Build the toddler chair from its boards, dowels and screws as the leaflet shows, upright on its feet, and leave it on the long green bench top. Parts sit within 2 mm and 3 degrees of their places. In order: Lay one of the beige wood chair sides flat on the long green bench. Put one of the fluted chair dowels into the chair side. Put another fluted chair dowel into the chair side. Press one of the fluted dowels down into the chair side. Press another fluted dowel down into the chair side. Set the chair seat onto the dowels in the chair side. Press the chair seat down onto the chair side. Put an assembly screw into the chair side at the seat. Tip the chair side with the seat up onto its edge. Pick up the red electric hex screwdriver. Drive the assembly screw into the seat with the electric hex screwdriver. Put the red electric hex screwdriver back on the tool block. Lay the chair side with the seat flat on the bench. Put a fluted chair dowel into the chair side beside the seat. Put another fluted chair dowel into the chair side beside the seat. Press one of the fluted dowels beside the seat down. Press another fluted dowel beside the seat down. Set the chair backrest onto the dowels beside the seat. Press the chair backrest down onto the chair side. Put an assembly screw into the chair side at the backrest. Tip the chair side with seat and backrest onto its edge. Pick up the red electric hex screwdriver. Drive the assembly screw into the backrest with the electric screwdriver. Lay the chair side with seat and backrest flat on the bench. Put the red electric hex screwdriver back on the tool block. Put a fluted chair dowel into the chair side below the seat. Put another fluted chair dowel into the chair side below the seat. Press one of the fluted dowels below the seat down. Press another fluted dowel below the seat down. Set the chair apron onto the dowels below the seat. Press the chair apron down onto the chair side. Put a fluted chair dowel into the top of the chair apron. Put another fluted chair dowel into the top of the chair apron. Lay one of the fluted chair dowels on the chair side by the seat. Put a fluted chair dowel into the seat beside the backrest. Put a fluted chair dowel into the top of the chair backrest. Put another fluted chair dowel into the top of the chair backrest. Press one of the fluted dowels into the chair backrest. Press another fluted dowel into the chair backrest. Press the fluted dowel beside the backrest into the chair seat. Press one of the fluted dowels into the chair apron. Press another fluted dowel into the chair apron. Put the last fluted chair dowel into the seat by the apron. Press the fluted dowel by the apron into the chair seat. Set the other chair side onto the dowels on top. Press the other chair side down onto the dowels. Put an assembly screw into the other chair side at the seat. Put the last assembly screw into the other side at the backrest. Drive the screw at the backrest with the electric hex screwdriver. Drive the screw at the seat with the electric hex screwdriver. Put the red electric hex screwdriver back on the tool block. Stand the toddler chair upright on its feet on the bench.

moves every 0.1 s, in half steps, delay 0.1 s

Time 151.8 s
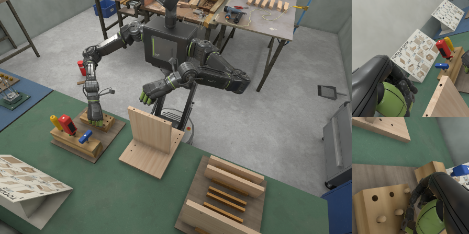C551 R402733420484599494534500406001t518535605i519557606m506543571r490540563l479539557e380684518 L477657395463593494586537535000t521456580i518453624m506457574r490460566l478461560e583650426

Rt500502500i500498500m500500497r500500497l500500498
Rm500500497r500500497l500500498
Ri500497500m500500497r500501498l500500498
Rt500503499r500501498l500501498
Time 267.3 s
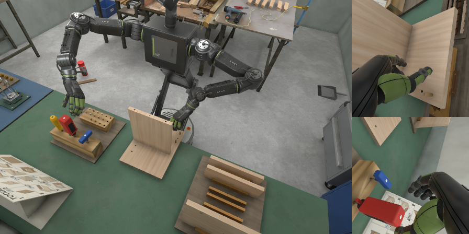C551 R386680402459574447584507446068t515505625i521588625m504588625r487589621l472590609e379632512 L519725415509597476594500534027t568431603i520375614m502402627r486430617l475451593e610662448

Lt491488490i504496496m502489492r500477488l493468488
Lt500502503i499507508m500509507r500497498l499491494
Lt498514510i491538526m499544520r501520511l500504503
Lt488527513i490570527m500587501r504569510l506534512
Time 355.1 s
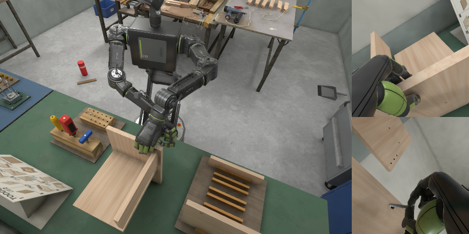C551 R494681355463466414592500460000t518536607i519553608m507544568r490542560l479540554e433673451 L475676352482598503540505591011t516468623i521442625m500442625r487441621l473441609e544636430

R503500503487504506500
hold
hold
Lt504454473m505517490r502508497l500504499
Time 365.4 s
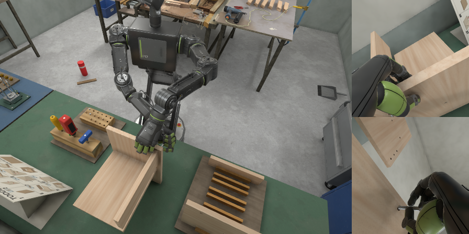C551 R493682351467450420592501461000t518536606i519554608m507544567r490542560l479540554e439681455 L475676352481598503540505591011t516468623i520442625m506441624r487441621l473442609e544636430

hold
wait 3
R499494504
Lm499517491l502504499
R499494502
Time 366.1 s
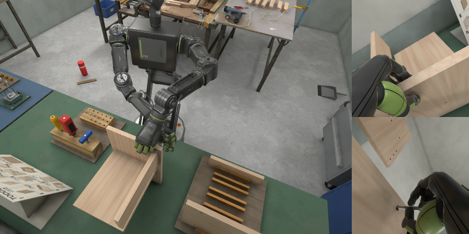C551 R493682351467450420592501461000t518536606i519554608m507544567r490542560l479540554e439681455 L475676352481598503540505591011t516468623i520442625m506441624r487441621l473442609e544636430

R500496500
R497496497
R495496496
R494496498
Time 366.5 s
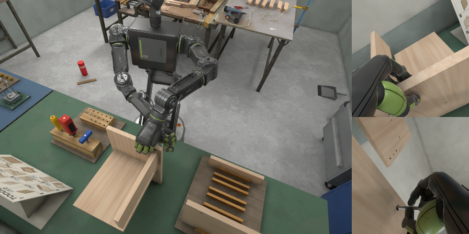C551 R493681350467450420592501462000t518536606i519554608m507544567r490542560l479540554e440681455 L475676352481598503540505592011t516468623i520442625m507442624r487441621l474441609e544636430

R497498501
hold
hold
hold
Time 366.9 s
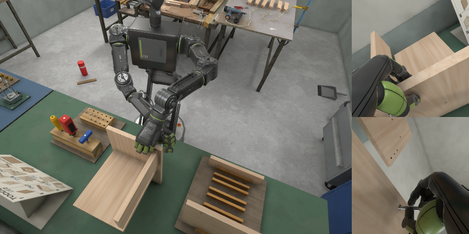C551 R492681350467450420592501462000t518536606i519554608m507544567r490542560l479540554e440681455 L475676352481598503540505592011t516468623i520442625m507442624r487441621l474441609e544636430

R498496499
R495496496 Lt504456476r501508497l500504499
R496496494503500499500
R496498494
R493498495500500500500
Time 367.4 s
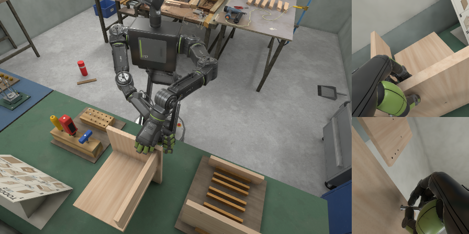C551 R492681348467451420592501462000t518536606i519554608m507544567r490542560l479540554e441680455 L475676352481598503540505592011t516468624i520442625m507442624r488441621l473441609e544636430

R495498496
R496496499
hold
hold
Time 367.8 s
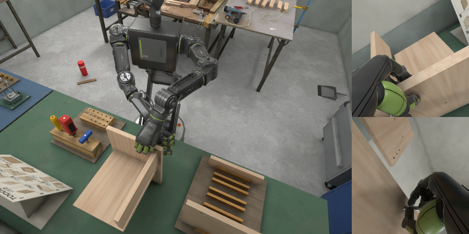C551 R491681347467450420592501462000t518536606i519554608m507544567r490542560l479540554e443680455 L475676352481598503540505592011t516468624i520442625m507442624r488441621l473442609e544636430

hold
Rt500501500i500499499
Rt500499500i500499500
Rt500498500i500502500
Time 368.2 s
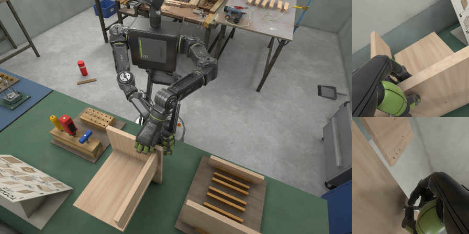C551 R491681347467451420592501462000t518536607i519554608m507544567r490542560l479540554e443680455 L475676352481598503540505592011t516468624i520442625m507442624r488441621l473442609e544636430

Rt500495500i500505500
Rt500492501i499511500m500500502r500500502l500500501
Rt500495500m500499504l500499502 Lt504456475m498518490l502505499
Ri499506500m500500502l500498503
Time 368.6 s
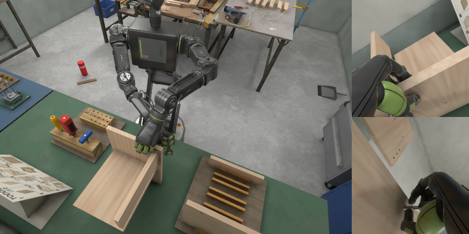C551 R491681347467450420592501462006t518531607i519559608m507544568r490541560l479540555e443680455 L475676352481598503540505592011t516468624i520442625m507442624r488441621l473442609e544636430

Ri499502500m500500504r500500502
Rr500500502l500500502
Rr500500502
Rm500500502r500500502l501500502
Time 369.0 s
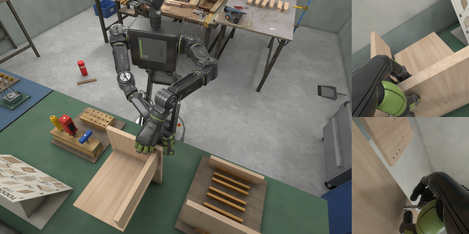C551 R491681347467450420592501462010t518529607i518565608m507544572r490541563l478538558e443680455 L475676352481598503540505591011t516468623i520442625m507442624r488441621l474442610e544636430

Rm499500502l501500501
R502498512r500499501
R510498530r500499501
R515498543
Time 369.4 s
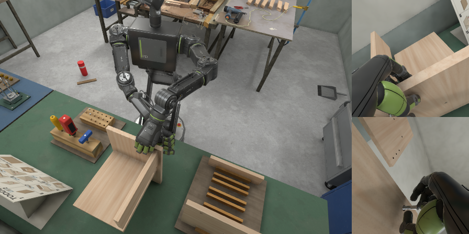C551 R492681348467451420592501461010t518529606i518565608m506544575r490541565l479539559e442680455 L475676352481598503540505591011t516468623i520442625m507442624r488441621l474442610e544636430

R516498547
R511496537
R505496519
hold
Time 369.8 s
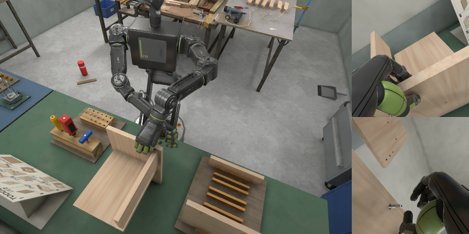C551 R495681356467451419592501461010t518529606i518565608m506544575r490540566l479539559e435683455 L475676352481598503540505591011t516468623i520442625m507442624r488441621l474442610e544636430

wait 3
Rt500499501i500501502
Rt500493509i499509511m500501509r500499505l500500501
Rt501479517i499523517m499514534r499501525l502496512
Rt499468515i502534512m498537546r497527550l499509538 Lt505456476l500505498
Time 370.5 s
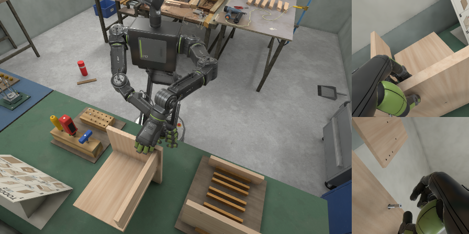C551 R495681356467451420592501461012t518528607i518566610m506544575r490540566l479539559e435683455 L475676352481598503540505591011t516468623i520442625m507442624r488441621l474442610e544636430

Rt498468507i502527504m499557537r496559548l493542547
Rt497481500i503512500m500542516r499558527l489563528
Rt498491498i503505499m500524501r500534506l492553503
Rm500511499r501516498l499526494
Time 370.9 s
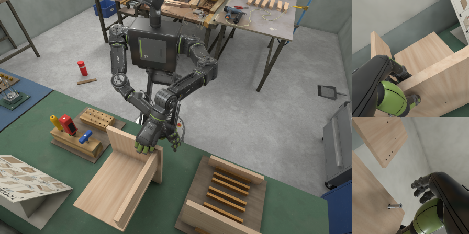C551 R495681356467451420592501461094t516491624i519604625m504595626r487590624l473576610e435683455 L475676352481598503540505591011t517468624i520442625m507442624r488441621l473442609e544636430

Rr500508498l502510496
Rl502504498
hold
hold
